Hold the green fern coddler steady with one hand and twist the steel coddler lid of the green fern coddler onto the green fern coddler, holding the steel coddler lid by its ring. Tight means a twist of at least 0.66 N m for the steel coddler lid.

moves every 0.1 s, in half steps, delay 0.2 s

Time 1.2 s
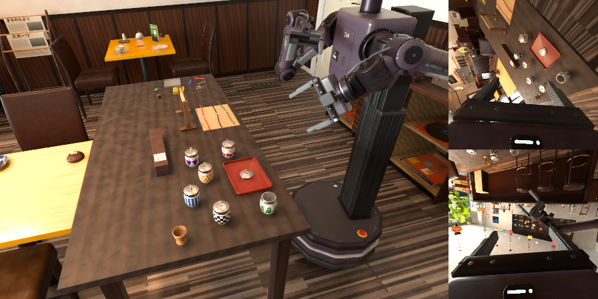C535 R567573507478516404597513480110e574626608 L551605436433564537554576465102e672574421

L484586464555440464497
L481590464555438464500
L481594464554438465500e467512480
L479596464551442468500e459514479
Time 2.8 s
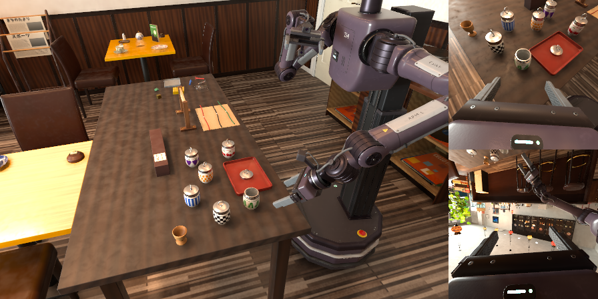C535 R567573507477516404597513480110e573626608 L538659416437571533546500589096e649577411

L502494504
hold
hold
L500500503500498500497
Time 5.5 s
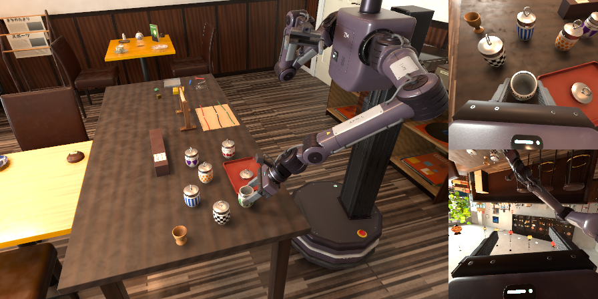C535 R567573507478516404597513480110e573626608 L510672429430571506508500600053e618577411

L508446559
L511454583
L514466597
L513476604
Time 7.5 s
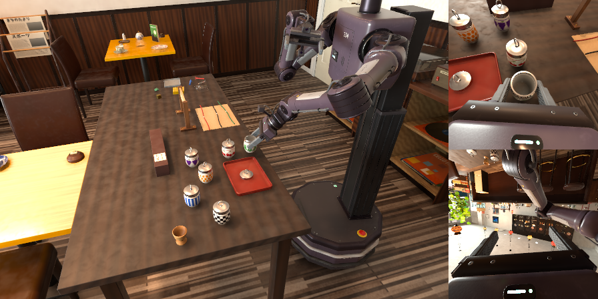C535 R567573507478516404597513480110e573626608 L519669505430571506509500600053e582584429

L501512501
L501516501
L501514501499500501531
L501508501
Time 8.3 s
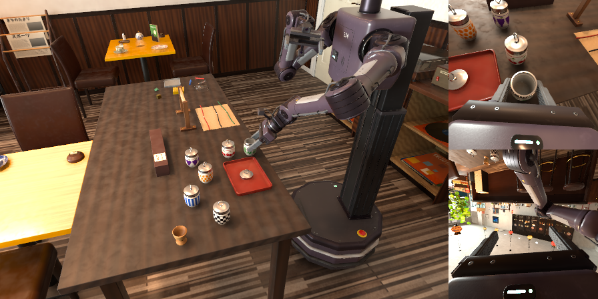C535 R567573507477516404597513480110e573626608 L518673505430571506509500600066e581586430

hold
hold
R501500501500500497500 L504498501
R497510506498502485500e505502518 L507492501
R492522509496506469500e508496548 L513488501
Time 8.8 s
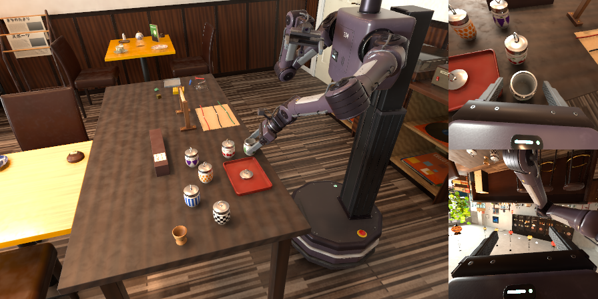C535 R567573507478516404597513480110e573626608 L518673505430571506509500600084e581586430

R486534512493512448500e513490566 L520480499
R481546518493516431497 L524474498
R475558518492520420500 L528468496
R471564517490524413500 L531464493500498500497e514488485
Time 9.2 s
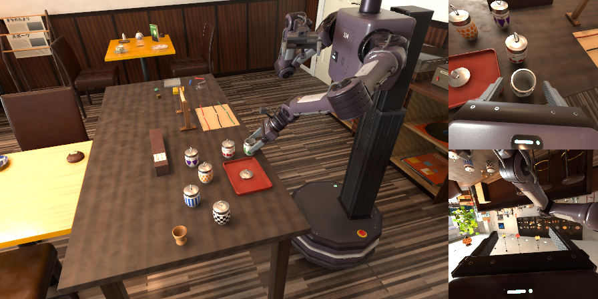C535 R564580509477520405595482473110e576626619 L522669505430571506509500600084e584585428

R470566516490526413500 L529458486499496501500
R470568516489528414497 L524454476499494501500
R468570514489530414500e535514518 L510464460496490499500
R468572514491532415500e527504524 L492476449494488497500
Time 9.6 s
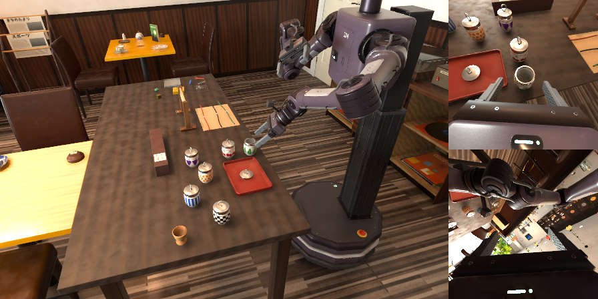C535 R557594513476529407556427462104e585632622 L528661502429571505507501600084e589582423

R464574513491536415500 L479490446497486494493
R462576512489538417497 L472500445498486493489
R462580509488540418500 L472506445500488492500
R461582507489542420500 L473508443501488487496e508490494
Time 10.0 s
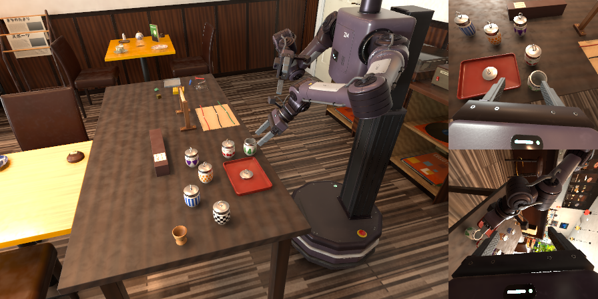C535 R549611515475539411488408463101e592634625 L525657491431573496498503600070e593581421

R458586505491542421500 L478512444502488483500e503490497
R456590503489544423496 L479514446503488481497e500488500
R453594501490548423500 L484514450505490480500e501492499
R452594499490548425500 L490512455505492480500
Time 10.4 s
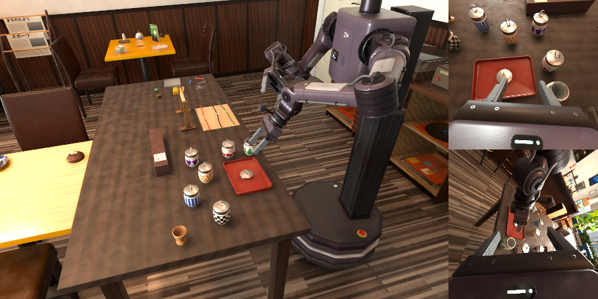C535 R539630516475548416427433484097e597639621 L520659478440580492489502599063e595578419

R453590498490546434500 L496510463505492480500
R457582496492542444500 L500508470506494481497
R466562496494532459500 L500506479504496484500
R477542498495522473497 L501504484502496489500
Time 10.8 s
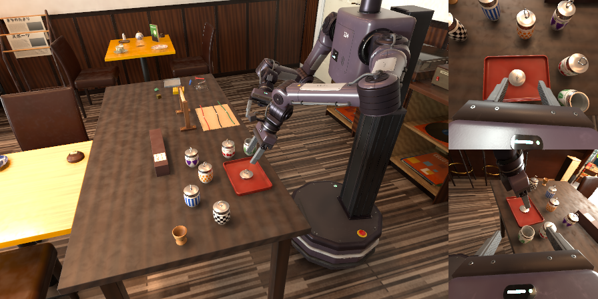C535 R528651515474556421403482519097e599642613 L517662469454588492483500599060e595578419

R490520502498512487497 L503500494503498494500
R500504503500502497497
R501496501500500500497
R501498501
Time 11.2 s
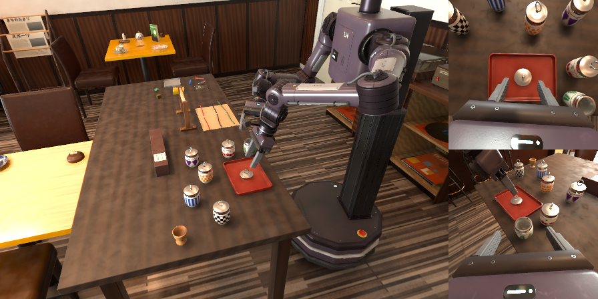C535 R524659514474559423405500532097e600642610 L517664465461592493481499598060e595578419

hold
hold
L501498501
hold
hold
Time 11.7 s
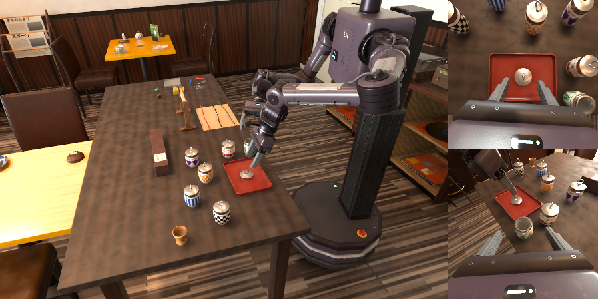C535 R524659514474559424405500532094e600642610 L517663465461592493481499598060e595578419

hold
hold
R502496504
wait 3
R500512494500500500497 L499502501501500490493
R496526483 L494504500503498479477
R490540472 L489508501504496466500
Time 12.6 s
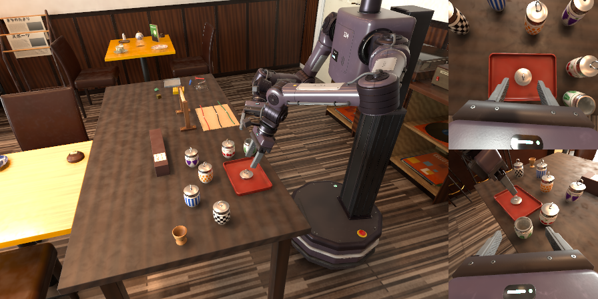C535 R524659514474559424405500532094e600642610 L518664465462592494481499598060e594578420

R486548465499500501500e497506470 L487514499507494457472
R487544467499500501491 L490526502507496460500e429502560
R492534473 L494536503506496467500e442500558
R496522480 L499532501503498481500e459504541
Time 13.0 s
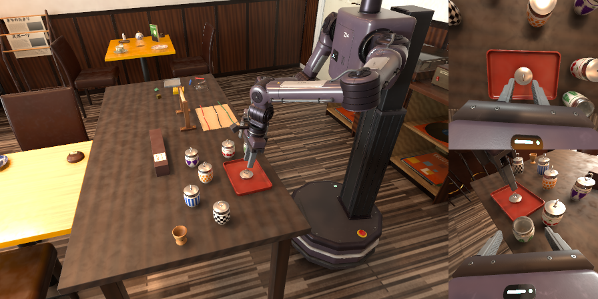C535 R521669507474559423405500532084e599644604 L515667465488599498478500597030e581578430

R498514487501500501460 L501526501500500494500e478504524
R501506493501500501460 L501520501
R501500499500500500460 L501516501500500500470
R501500501500500500460 L501510501
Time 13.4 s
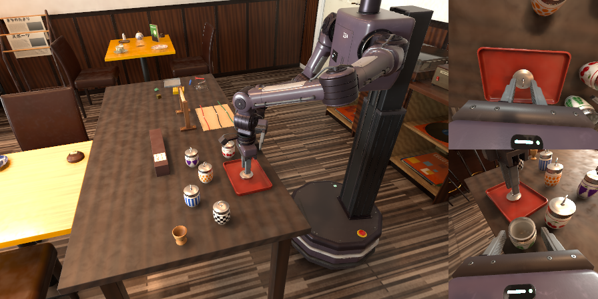C535 R520674503474559423405500532061e598643602 L514674465500600499477501597030e575578435

R501502501500500500490 L501502501
R501502501500500500490
R501500501500500500490
hold
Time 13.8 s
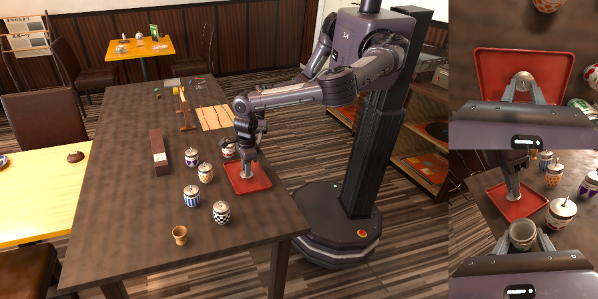C535 R520674503474559423405499532053e598643602 L514676465500600500477500597015e575579435

hold
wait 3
L502478504499500504500
L500454506499502507500
L499426516499506513500
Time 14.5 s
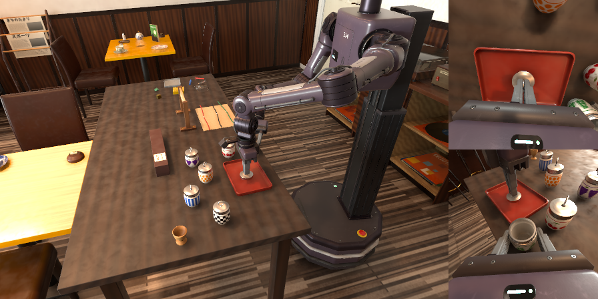C535 R520674503474559423405499532053e598643602 L514676465500600500477500597003e576578435

L501410531499512518500
L501404552500524524500e519462482
L500412574500534527500e511464491
L504434596497544521500
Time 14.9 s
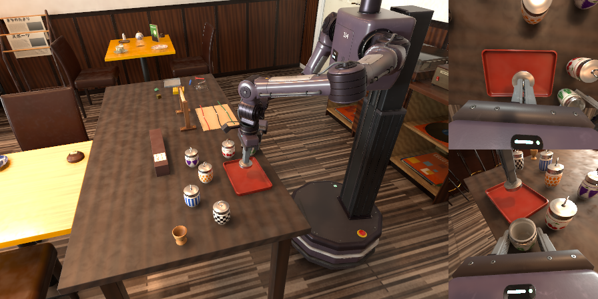C535 R520674503474559423405499532053e598643602 L513659470487599499484499599003e581571429

L509458609493550513500
L512490608491548498500e447484560
L516516598489544482500e434472586
L514528570490534472500e442474588
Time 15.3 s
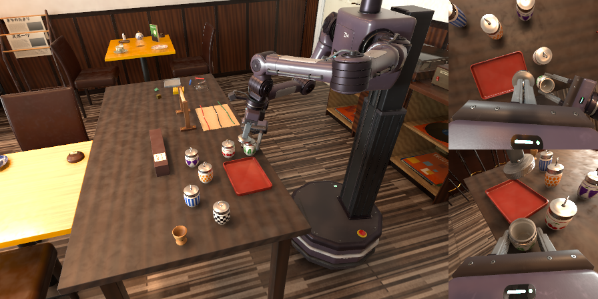C535 R520674503474559423405499532053e598643602 L514646491475597503519502598003e575566436

L513526542493520472500e457480577
L511516518496508483500
hold
hold
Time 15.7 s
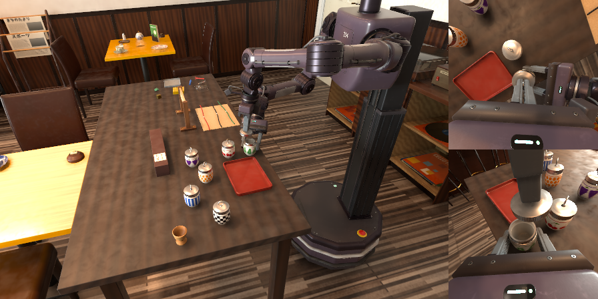C535 R520674503474559423405500532053e598643602 L517652505494600500540502591003e566562451

hold
hold
hold
L501500501
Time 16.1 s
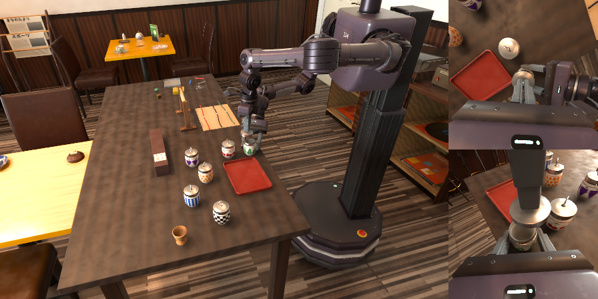C535 R520674503474559423405499532053e598643602 L517652505495600500540502592003e566562451

hold
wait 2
L513516501498500496500e495498512
L523534502500500492500e492498517
L517538502500502494500
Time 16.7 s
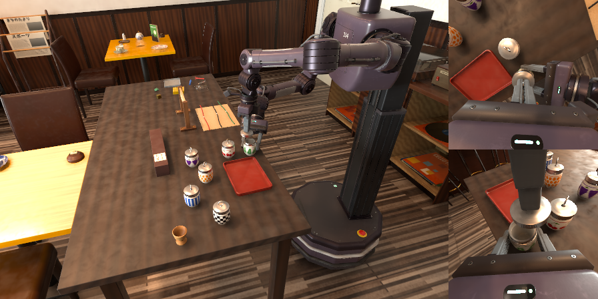C535 R520674503474559423405499532053e598643602 L517653505495600500540501592003e565561451

L510534501500500497500
L506528500
L503520500500502500500
L503510500500512500500
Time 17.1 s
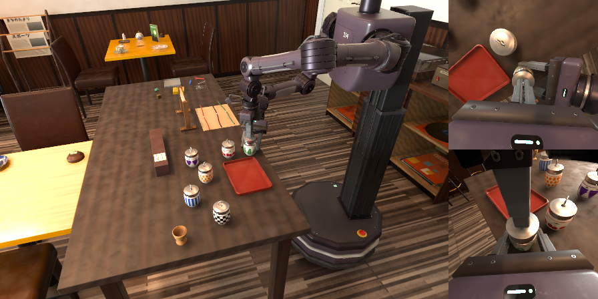C535 R520674503474559423405499532053e598643602 L520662505500600500540500592003e564564453

L501502501500526500500
L501502501500546500500
L501502501500566500500
L501502501500584500500
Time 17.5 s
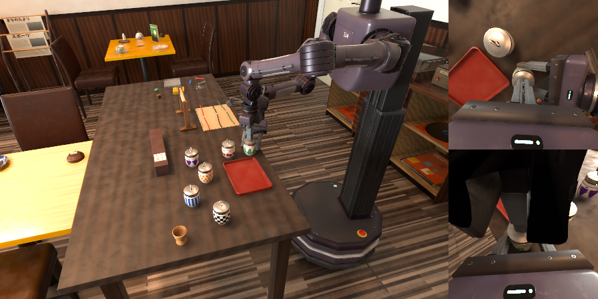C535 R520674503474559423405499532053e598643602 L520663505500600500553500585003e564564454

L501502501500594500500
R501500501500500500500 L501502501500600500500
L501502501501600501500e498476517
L503502500501600501500
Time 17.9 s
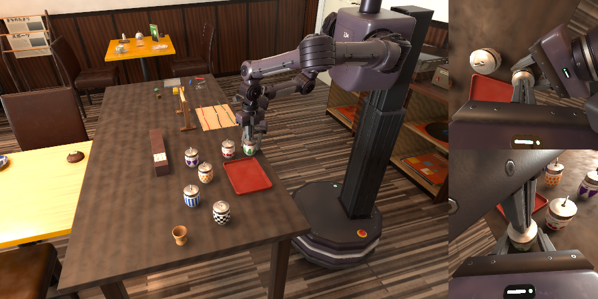C535 R520674503474559423405500532053e598643602 L520663505501600500594500535003e564560455

L503502500499602501500
L501502501500602500500e498496509
L501502501500600500500e499504501
L503500500501594501500e499508499
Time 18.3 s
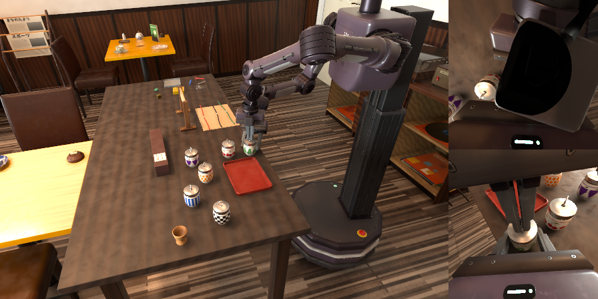C535 R520674503474558423405500532053e598643602 L520663505500600500591500459003e564556458

L503502500500588500500
L501508501500574500500e496504507
L501516501500562500500e496520499
L501524501500554500500
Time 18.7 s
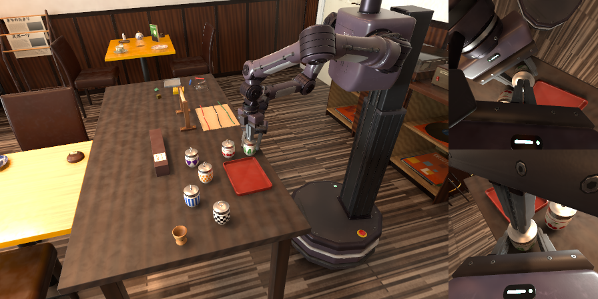C535 R520674503474559423405500532053e598643602 L520664505500600500544500410003e564556458

L501532499500550500500e493524505
L501534499500550500500e494528500
L501534499501552499500
L503534500501556499500e494520503
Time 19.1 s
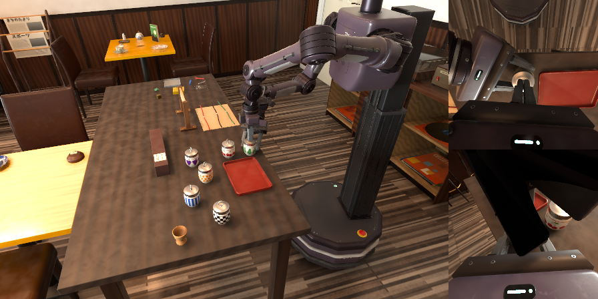C535 R520674503474558423405500532053e598643601 L520664505499600500505500400002e564558457

L503534500500558500500e494520503
L503534500500560500500e495514506
L503534500499562499500e493520507
L503528500499558499500e496518502
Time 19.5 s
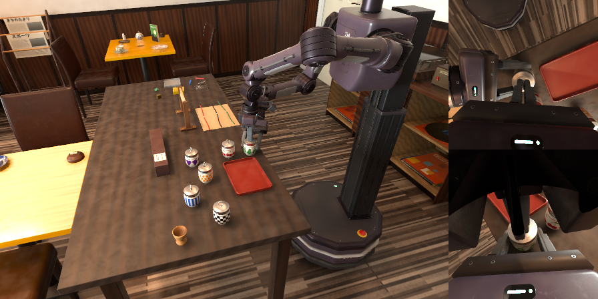C535 R520674503473559424406500533053e598643601 L520664505499600500465500406006e563558457

L504528498500552500500e497514500
L503528500500544500500e497506503
L503528500500536500500
L503528500500524500500
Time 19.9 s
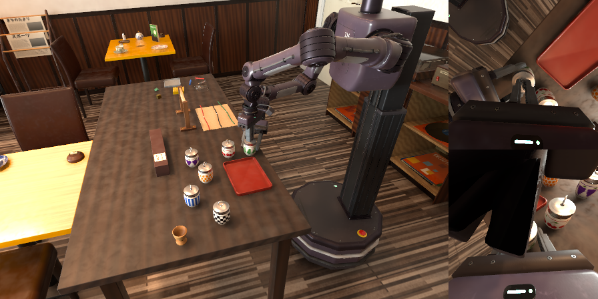C535 R520674503472559424406500534053e599643601 L520665505500600500433500426009e563558458

hold
hold
L504520498500504500517
L504512498
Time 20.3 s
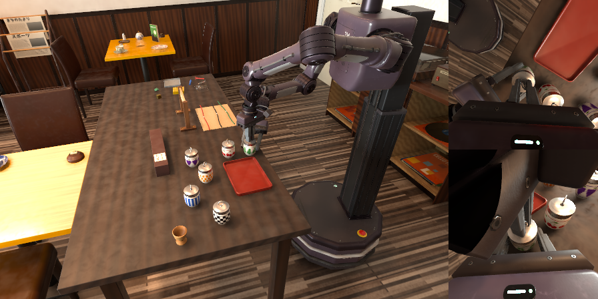C535 R520674503472558424406500534053e599643601 L520665505500600500424500435011e563557458

L504506498
L504500498500504500523
L504498498
hold
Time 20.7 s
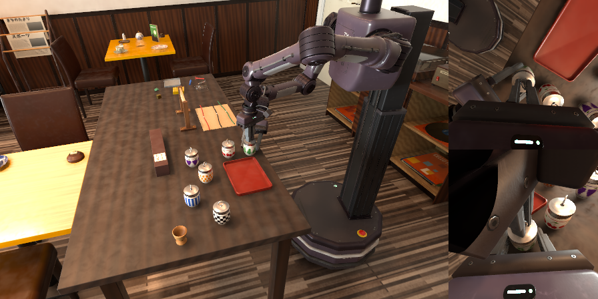C535 R520674503473559424406500533053e598643602 L520665505500600500424500435020e564557457

L503496503500500500500
R501500501500500500531 L501494501
L501482501
L503464500502500504505
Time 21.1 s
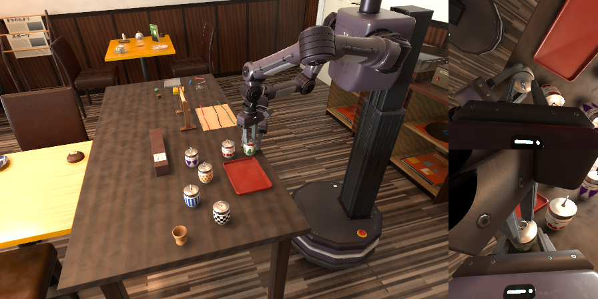C535 R520674503474559423405500532053e598643602 L520664505500600500423500436034e564556457

L508444488502500515500
L516430474505500527518
L528434455507500539500
L540446442509500549518
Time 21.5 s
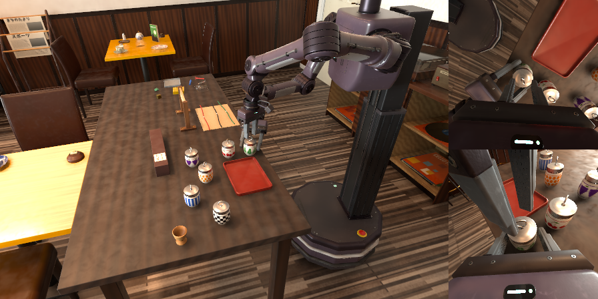C535 R520674503474559423405500532079e598643602 L521655503492600501424494436039e571550448

L545458439511500550500e612526378
R501498501 L543466441509500546506e621556386
R505492513 L533478455507500534500e605564417
R510482528 L524486471504500522500e584556447
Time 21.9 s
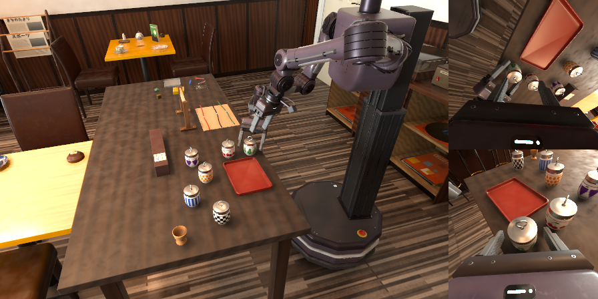C535 R520674503474559423405500532084e598643602 L530643490457590508430472435070e596554421

R515470546 L514492488502500513500
R518458560499500501507
R524452571
R527448577500500500513
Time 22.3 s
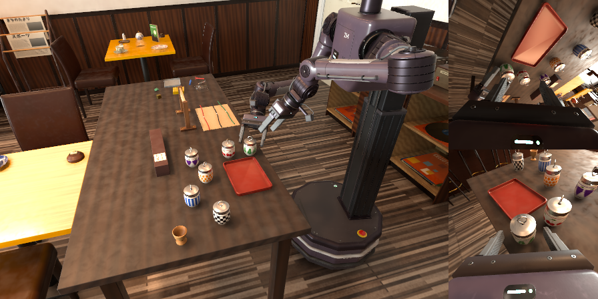C535 R522669510474559423405500532084e601644608 L534640484443582511435464434070e608562414

R529450572
R525458564500500500503
R521470549
R513478533
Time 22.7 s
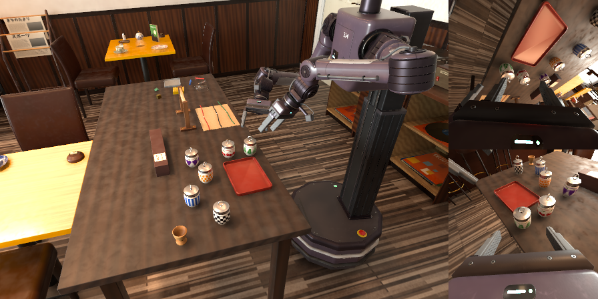C535 R528658526473559424405499532100e605642619 L534641484444582511435464434070e608562414

R508490518
hold
hold
hold
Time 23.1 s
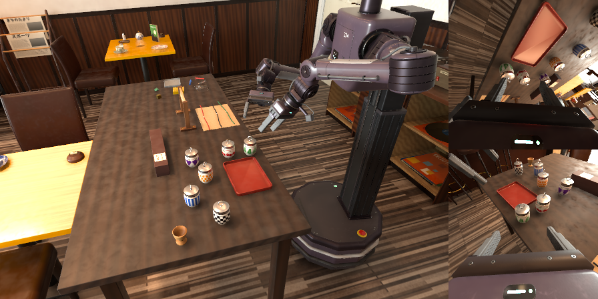C535 R530654532473559424405499532100e606642622 L534641485444582511435464434070e608562414

R501498501
R501498501
hold
hold
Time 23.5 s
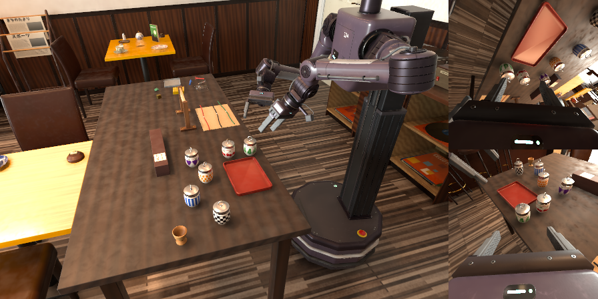C535 R530654532473559424405499532100e606642622 L534641484444582511435464434070e608562414

hold
hold
hold
hold
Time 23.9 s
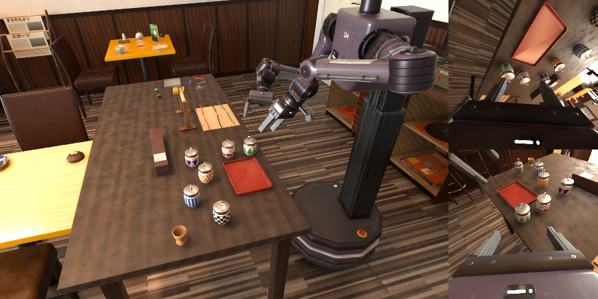C535 R530654532473559424405499532100e606642622 L534641484444582511435464434070e608562414

done
